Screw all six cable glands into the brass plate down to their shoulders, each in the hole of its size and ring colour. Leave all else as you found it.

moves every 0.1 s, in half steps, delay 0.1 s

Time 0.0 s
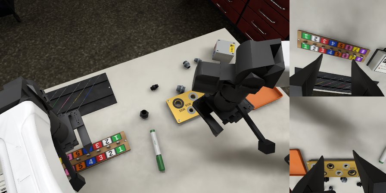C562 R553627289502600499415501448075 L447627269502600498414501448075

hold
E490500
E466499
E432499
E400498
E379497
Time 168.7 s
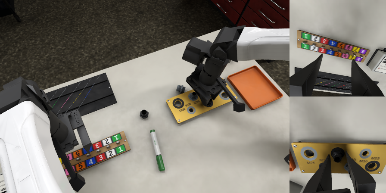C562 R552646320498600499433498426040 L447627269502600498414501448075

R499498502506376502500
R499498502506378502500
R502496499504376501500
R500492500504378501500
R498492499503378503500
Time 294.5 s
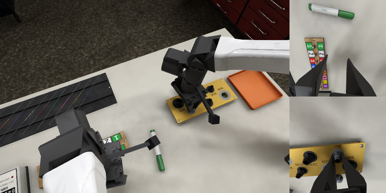C562 R536646313497600500404497473019 L480629265508600500525498403051

R498496501496622501500
R498496501498624501500
R497496497497622503500
R497496497497614503500
R498498499498574501500
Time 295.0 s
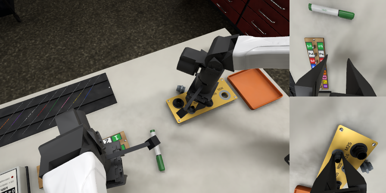C562 R535646312497600500421498561019 L480629265508600500525498403051

R499500502500534500517
hold
hold
hold
R500498500502492501500
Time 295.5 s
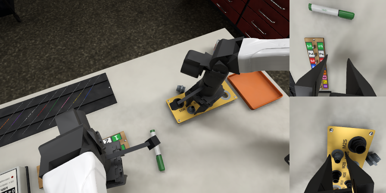C562 R535646312498600499437499577036 L480629265508600500525498403051

R499498502502454501500
R499498502502410501500
R496500499502382501500
R497506497502376501500
R501508498502378499500
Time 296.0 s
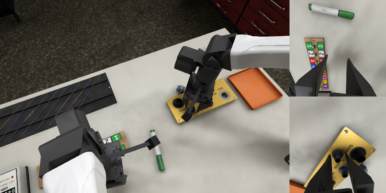C562 R535646312497600500401497517036 L480629265508600500525498403051

R502506499502378499500
R501506498502376499500
R498506499502378499500
R498506499502378499500
R500504500502378499500
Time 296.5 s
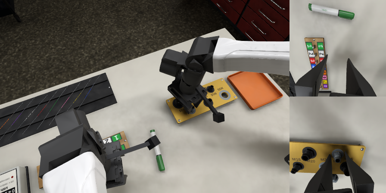C562 R536646312497600500436498423036 L480629265508600500525498403051

R499500502504376501500
R498496501506376502500
R498496499506376502500
R499494498504378501500
R499490498503376503500
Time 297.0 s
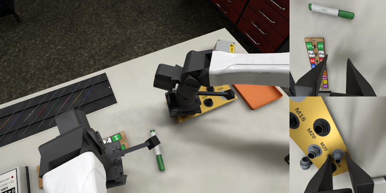C562 R535647312497600500534501406036 L480629265508600500525498403051

R499492498503376503500
R499492496503378503500
R497492495503378503500
R498492501503378503500
R500492506505388503500
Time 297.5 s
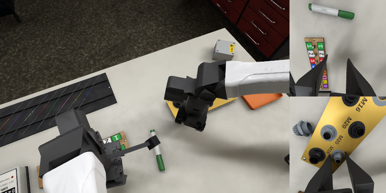C562 R535646313498600499598502482036 L480629265508600500525498403051

R499492502503424503500
hold
R501492504501492502500
hold
R501494502
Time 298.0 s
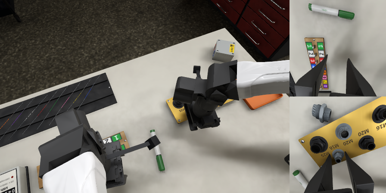C562 R535646313498600500599502516036 L480629265508600500525498403051

R499494502501500502464
R500496500
R501498498500500500500
hold
R498498499500508500500
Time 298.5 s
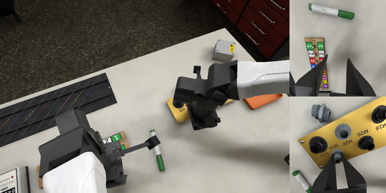C562 R535646312498600500599502516019 L480629265508600500525498403051

R499502498498548499500
R499508496494592498500
R501508498495616497500
R503508503495626497500
R502508501497624497500
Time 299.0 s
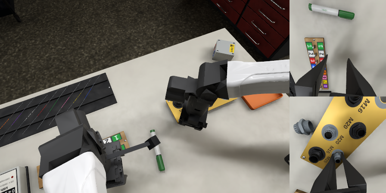C562 R536647313498600499585501448019 L480629265508600500525498403051

R502506501499624498500
R500506500499624498500
R500508500497624497500
R500508500497626497500
R498506499496624499500
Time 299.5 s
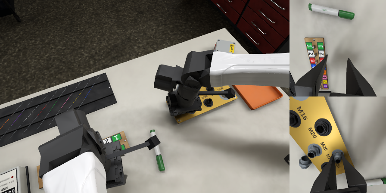C562 R536647313498600500496499400019 L480629265508600500525498403051

R498500499498622501500
R496494501498622501500
R498494501495624503500
R498494499497624503500
R498494499497624503500
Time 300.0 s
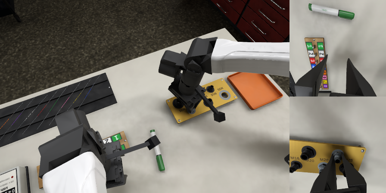C562 R536646312497600500412497453019 L480629265508600500525498403051

R498496501496624501500
R498496501496626501500
R498496501498624501500
R496496499497622503500
R497496495497614503500
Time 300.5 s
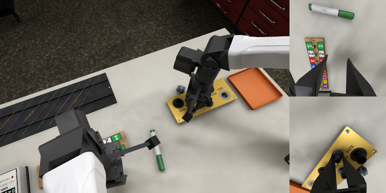C562 R535646312497600500415498553019 L480629265508600500525498403051

R498498499498574501500
R499498502500534500517
hold
hold
R500498500
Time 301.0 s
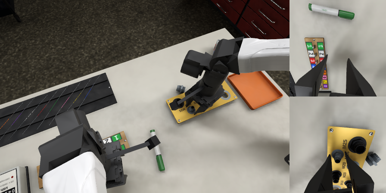C562 R535646312498600499437499577036 L480629265508600500525498403051

R500498500502494501500
R501498502502454501500
R501500502502410501500
R496502499502384501500
R497504497502376501500
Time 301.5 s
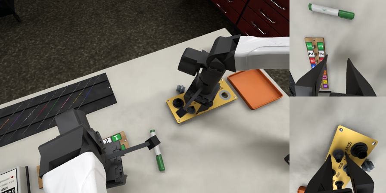C562 R535646312497600499407498537036 L480629265508600500525498403051

R500506500502376499500
R501508498502378499500
R499508498502376499500
R499506498502376499500
R498504499502376499500
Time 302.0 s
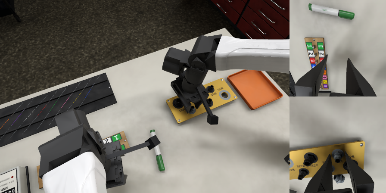C562 R536646312497600499421498439036 L480629265508600500525498403051

R499504502502376499500
R499500502504376501500
R498496501505376503500
R498494499506378502500
R501492498506376502500
